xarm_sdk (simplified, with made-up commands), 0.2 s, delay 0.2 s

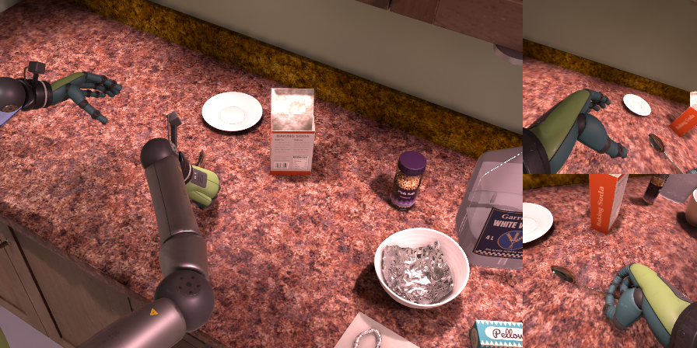R 582 225 15, -2 43 -90, 82 -50 -26, 0, tips 18 38 106, 20 52 107, 6 45 62, -10 43 56, -22 42 51. L 498 471 144, 64 -51 -57, -66 -75 -8, 89, tips 15 5 125, 21 -98 125, 4 -99 126, -13 -99 122, -28 -98 106. Camera 199 -604 1023, 39 57 -72, 84 -55 1
right.set_servo_cartesian([581.5, 224.5, 15.4, -164.0, -19.8, 53.0])
right.set_gripper_position(0)
right.move_thumb(17.7, 38.0, 105.6)
right.move_index(19.6, 51.8, 107.3)
right.move_middle(6.4, 45.1, 62.3)
right.move_ring(-9.9, 43.2, 55.8)
right.move_little(-21.7, 41.6, 51.2)
left.set_servo_cartesian([497.9, 471.2, 144.2, -172.5, -54.7, -47.4])
left.set_gripper_position(789)
left.move_thumb(15.1, 5.4, 124.5)
left.move_index(21.2, -98.5, 125.4)
left.move_middle(4.0, -98.8, 125.5)
left.move_ring(-12.5, -99.2, 121.5)
left.move_little(-27.6, -98.2, 105.6)

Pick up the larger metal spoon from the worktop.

right.set_servo_cartesian([568.6, 213.7, 48.5, -159.7, -20.6, 50.7])
right.move_thumb(18.8, 43.6, 103.2)
right.move_index(20.6, 46.4, 105.0)
right.move_middle(6.5, 45.1, 62.2)
right.move_ring(-10.0, 42.7, 56.1)
right.move_little(-21.1, 40.8, 51.7)
left.set_servo_cartesian([497.7, 471.2, 144.1, -172.5, -54.7, -47.4])
left.set_gripper_position(786)
left.move_thumb(15.2, 4.8, 125.0)
left.move_middle(4.0, -99.4, 125.5)
left.move_ring(-12.6, -99.3, 122.1)
left.move_little(-28.0, -99.5, 104.9)
